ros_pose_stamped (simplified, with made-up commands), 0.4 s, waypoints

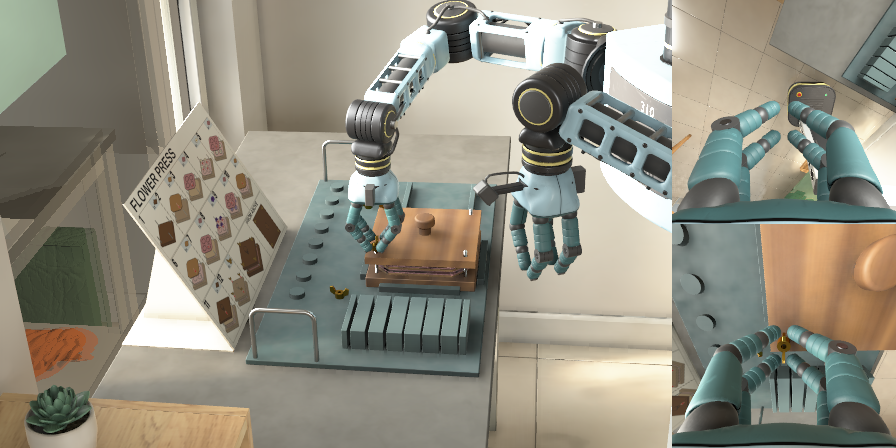R 458 -254 96, 0 0 -100, -90 43 0, 6, tips 19 -11 131, 19 11 131, -19 11 131, -19 -11 131. L 392 260 316, 0 0 -100, 0 -100 0, 8, tips 19 12 131, 19 -12 131, -19 -12 131, -19 12 131. Base. Camera 931 1372 1028, -21 -86 -47, -96 27 -5
right_pose: {position: {x: 0.4581, y: -0.2542, z: 0.0962}, orientation: {x: 0.533, y: -0.846, z: 0.001, w: 0.001}}
right_gripper: {position: 0.0056}
right_thumb: {thumb_x: 0.0187, thumb_y: -0.0105, thumb_z: 0.1306}
right_index: {index_x: 0.0186, index_y: 0.0113, index_z: 0.1307}
right_middle: {middle_x: -0.0186, middle_y: 0.0107, middle_z: 0.1311}
right_ring: {ring_x: -0.0186, ring_y: -0.0115, ring_z: 0.1311}
left_pose: {position: {x: 0.3916, y: 0.2603, z: 0.3161}, orientation: {x: -1.000, y: 0.000, z: 0.001, w: 0.000}}
left_gripper: {position: 0.0076}
left_thumb: {thumb_x: 0.0186, thumb_y: 0.0118, thumb_z: 0.1311}
left_index: {index_x: 0.0186, index_y: -0.0120, index_z: 0.1311}
left_middle: {middle_x: -0.0186, middle_y: -0.0115, middle_z: 0.1307}
left_ring: {ring_x: -0.0186, ring_y: 0.0120, ring_z: 0.1309}
base: {forward: 0.0000, left: 0.0000, turn_left: 0.000}

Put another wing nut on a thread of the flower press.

right_pose: {position: {x: 0.4583, y: -0.2546, z: 0.1043}, orientation: {x: 0.537, y: -0.844, z: 0.002, w: 0.000}}
right_gripper: {position: 0.0106}
right_thumb: {thumb_x: 0.0187, thumb_y: -0.0130, thumb_z: 0.1306}
right_index: {index_x: 0.0186, index_y: 0.0138, index_z: 0.1308}
right_middle: {middle_x: -0.0186, middle_y: 0.0132, middle_z: 0.1311}
right_ring: {ring_x: -0.0186, ring_y: -0.0143, ring_z: 0.1311}
left_pose: {position: {x: 0.3914, y: 0.2605, z: 0.3161}, orientation: {x: -1.000, y: -0.001, z: 0.000, w: 0.000}}
left_thumb: {thumb_x: 0.0186, thumb_y: 0.0118, thumb_z: 0.1313}
left_index: {index_x: 0.0186, index_y: -0.0124, index_z: 0.1312}
left_middle: {middle_x: -0.0186, middle_y: -0.0116, middle_z: 0.1312}
left_ring: {ring_x: -0.0186, ring_y: 0.0116, ring_z: 0.1312}
base: {forward: 0.0003, left: -0.0002, turn_left: 0.000}
